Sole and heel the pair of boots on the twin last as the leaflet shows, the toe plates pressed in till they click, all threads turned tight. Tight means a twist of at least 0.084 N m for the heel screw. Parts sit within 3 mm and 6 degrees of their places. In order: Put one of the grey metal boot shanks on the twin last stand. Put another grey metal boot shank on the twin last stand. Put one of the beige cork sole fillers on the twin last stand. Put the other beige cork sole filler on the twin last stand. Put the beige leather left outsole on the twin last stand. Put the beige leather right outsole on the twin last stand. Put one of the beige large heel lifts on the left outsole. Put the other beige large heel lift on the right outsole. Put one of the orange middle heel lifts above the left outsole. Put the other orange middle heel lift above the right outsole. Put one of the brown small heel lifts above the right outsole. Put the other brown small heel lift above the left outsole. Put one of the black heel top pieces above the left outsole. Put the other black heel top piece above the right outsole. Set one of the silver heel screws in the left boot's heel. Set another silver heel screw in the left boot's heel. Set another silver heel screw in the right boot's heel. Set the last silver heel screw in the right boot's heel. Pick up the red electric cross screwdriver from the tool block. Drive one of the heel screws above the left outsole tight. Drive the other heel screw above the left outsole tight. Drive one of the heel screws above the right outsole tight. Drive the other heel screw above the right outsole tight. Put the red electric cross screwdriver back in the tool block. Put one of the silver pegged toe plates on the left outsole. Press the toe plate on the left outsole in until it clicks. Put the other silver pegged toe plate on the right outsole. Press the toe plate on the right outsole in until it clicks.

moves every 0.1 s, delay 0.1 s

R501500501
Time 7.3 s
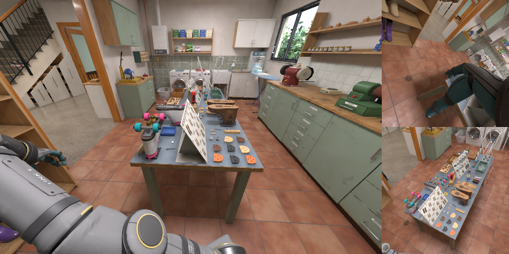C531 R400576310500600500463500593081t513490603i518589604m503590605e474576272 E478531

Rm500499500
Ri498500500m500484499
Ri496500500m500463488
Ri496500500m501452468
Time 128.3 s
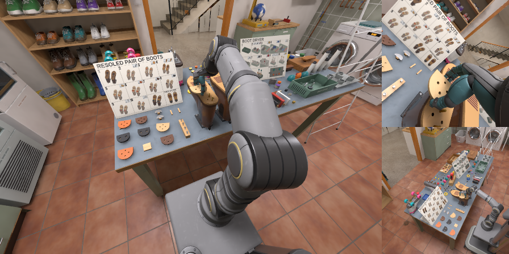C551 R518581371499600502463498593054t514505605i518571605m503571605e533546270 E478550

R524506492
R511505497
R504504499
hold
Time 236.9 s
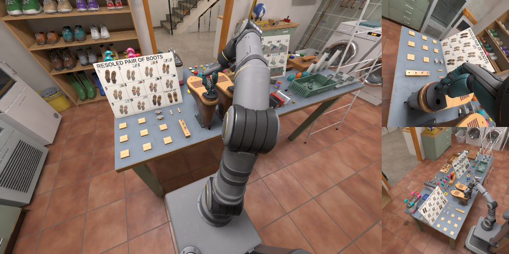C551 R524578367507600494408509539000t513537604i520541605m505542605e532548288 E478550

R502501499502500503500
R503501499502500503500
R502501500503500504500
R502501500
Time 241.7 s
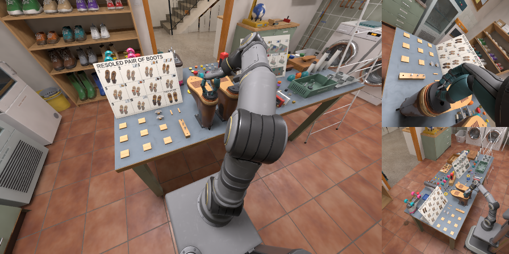C551 R524581367496600502408495539015t513525604i520552605m505552605e532547284 E478550

hold
Rt500501500
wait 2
R500489500t499497500i500503500m500503500
R498479500
R493477498500502500500
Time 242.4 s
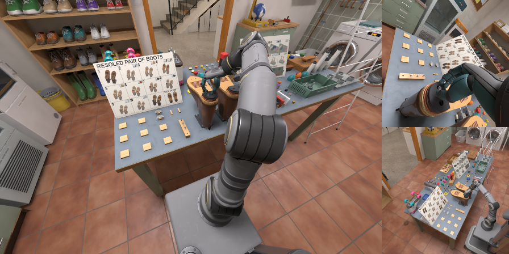C551 R524578367496600502408495539018t513524604i520554605m505554605e532547284 E478550

R486485495500505500500t500499500
R474501490500510500500
R466516487500513500500
R466531487500513500500
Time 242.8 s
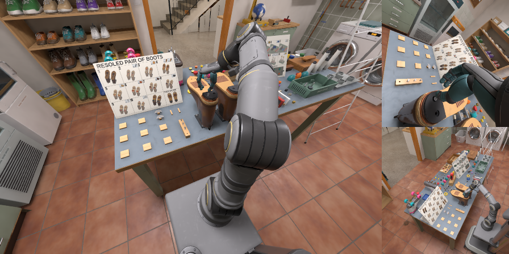C551 R516577364496600502412495548020t512523604i520555605m505555605e531546277 E478550

R473541490500511500500
R479549492500509500500
R481554493500508500500
R482556493500507500500
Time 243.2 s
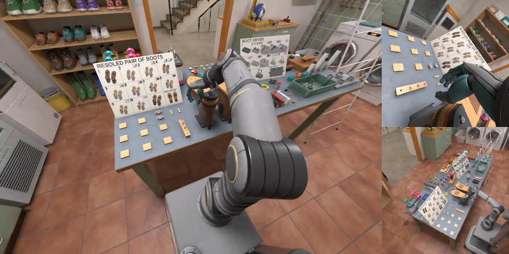C551 R506596360496600503420495560020t513523604i520555605m505555605e530546268 E478550

R482556494500507500500
R482554494500507500500
R484550494500507500500
R487540495500505500500
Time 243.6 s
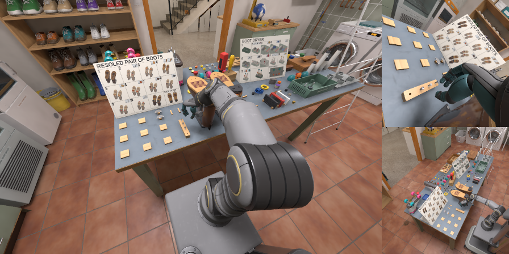C551 R500613358496600503425495566020t513523604i520555605m505555605e530546267 E478550

R491529497500503500500
R495516499
R498507500500501500500
hold
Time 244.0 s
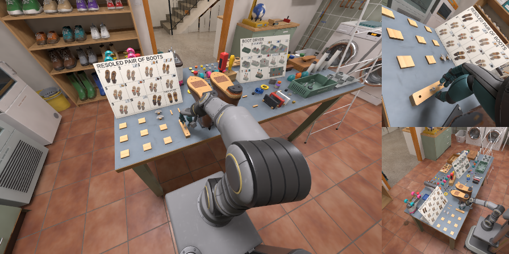C551 R498621357497600503427495568020t513523604i520555605m505555605e530546268 E478550

hold
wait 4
R498509500499500500500
R496517499
R496521499499500499500
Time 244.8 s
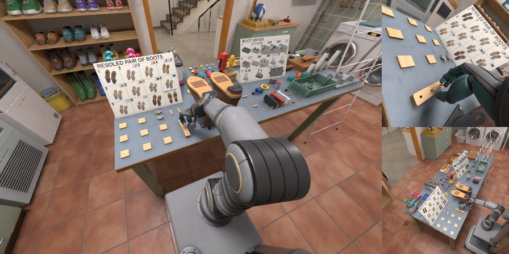C551 R497623357497600503427496568020t513523604i520555605m505555605e530546269 E478550

R498517500
hold
R500505501
hold
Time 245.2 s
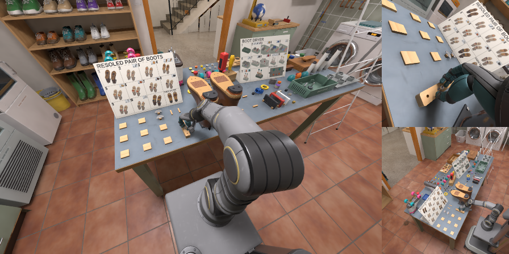C551 R497628356497600502427496568020t513523604i520555605m505555605e530546271 E478550

hold
hold
hold
Rt500505500i500496500m500496500
hold
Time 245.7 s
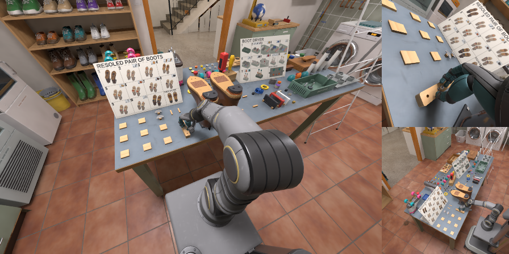C551 R497628357497600503427496568018t513524604i520555605m505555605e530546271 E478550

Rt500505500i500496500
Rt500504500i500496500m500496500
Rt500504500i500496500m500496500
Rt500504500i500496500m500496500
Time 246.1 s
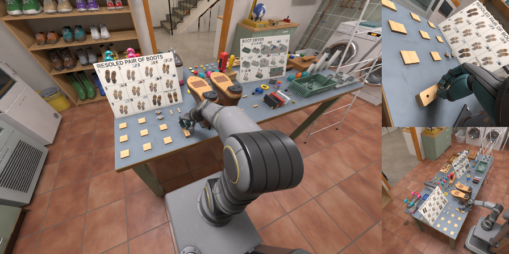C551 R497628357497600503427496568006t513530604i520549605m505549605e530546271 E478550

Rt500504500i500495500m500496500
Rt500504500i500495500m500496500
Rt500499500i500495500m500499500
Rt500504498i499499499
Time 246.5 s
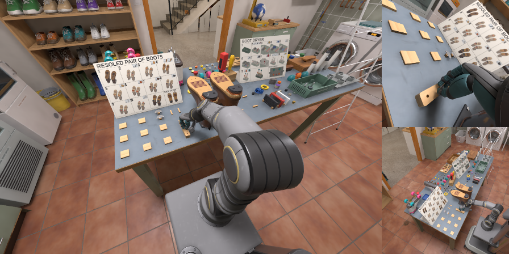C551 R497628357497600503427496568003t513530605i521545606m505547605e530546271 E478550

Rt500505498
Rt501507498i499500499m500497499
Ri500498500
hold
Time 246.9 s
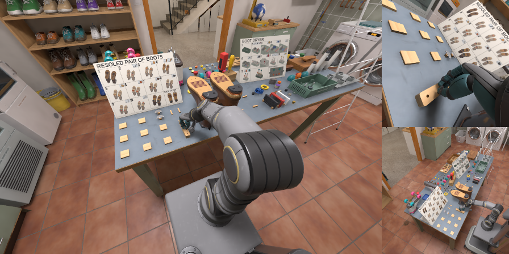C551 R497628357497600503427496568001t513533604i520547606m505547605e530546271 E478550

Rt500504499i499496499
hold
R500492500
R500477500
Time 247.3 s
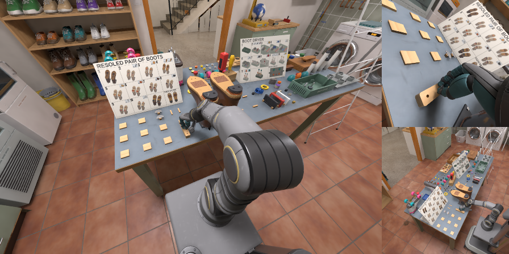C551 R497628357497600502427496568001t513532604i520545606m505547605e530546271 E478550

R503460502
R508447504
R514440506
R518437507
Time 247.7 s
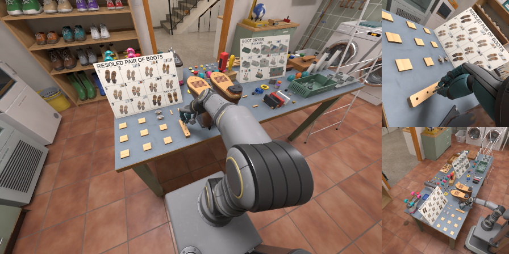C551 R499611358497600503427496568001t513532604i520545606m505546605e530547265 E478550

R521437508
R522437509
R523438509
R523439509
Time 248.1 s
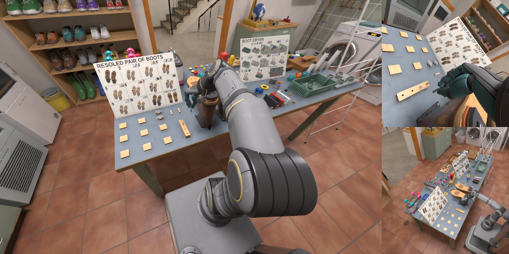C551 R506588360497600503427496568001t513532604i520545606m505546605e530546266 E478550

R522444509
R520452508
R521466509
R525482510
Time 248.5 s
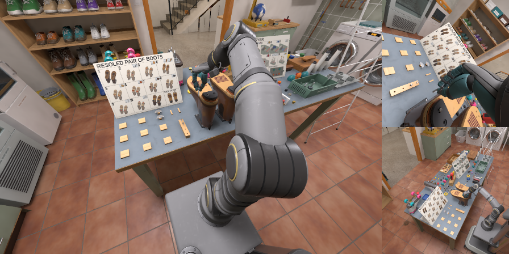C551 R515569363498600503427496568001t513532604i520545606m505546605e531546272 E478550

R532497513
R539508516
R538513515
R529514512
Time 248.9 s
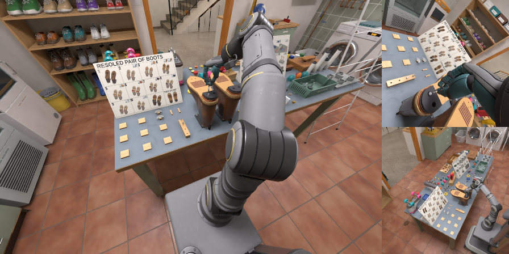C551 R527571368497600502427496568001t513532604i520545606m505546605e532546278 E478550

R517511507
hold
hold
hold
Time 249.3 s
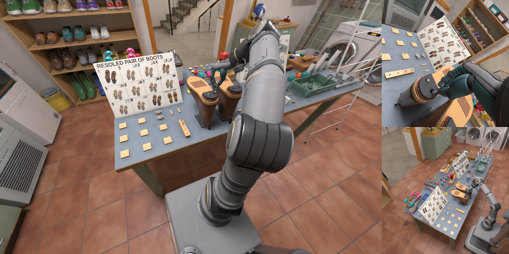C551 R531574369497600503427496568001t513532604i520545606m505546605e532547280 E478550

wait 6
R499501500
R498502500501500501500
R498503500
R499503500
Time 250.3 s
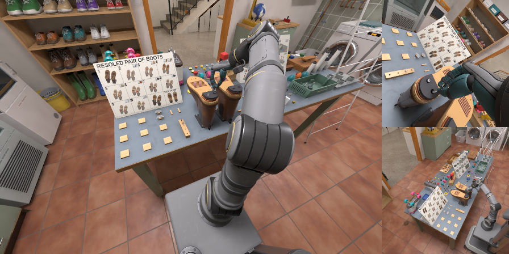C551 R530574369497600503427495568001t513532604i520545606m505546605e532546279 E478550

R499503500500500501500
R500504501
R500504501
R500504501
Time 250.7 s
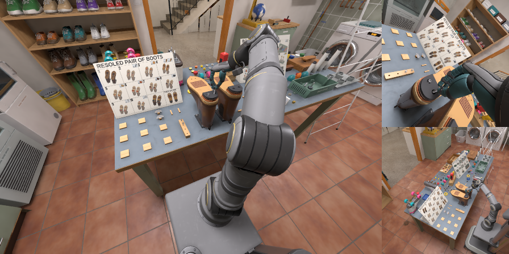C551 R530576369496600503427495568001t513532604i520545606m505546605e532546279 E478550

hold
hold
R500502501
R500504501
